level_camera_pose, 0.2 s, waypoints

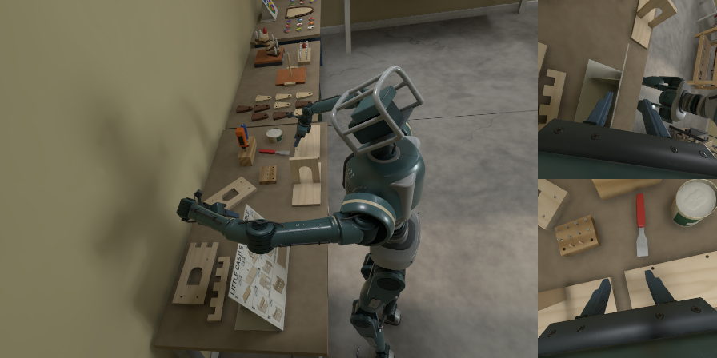R -67 1255 1607, -42 90 5, 12 0 99, 60. L -329 1045 919, 49 79 37, 86 -50 -9, 50. Base. Camera 1386, -12 68 72, 99 17 0
R483814652458590505512500599060 L418761480549579537586450491050 B500500500

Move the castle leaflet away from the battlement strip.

R483814652457590505511499599060 L420766472549579538586450492050
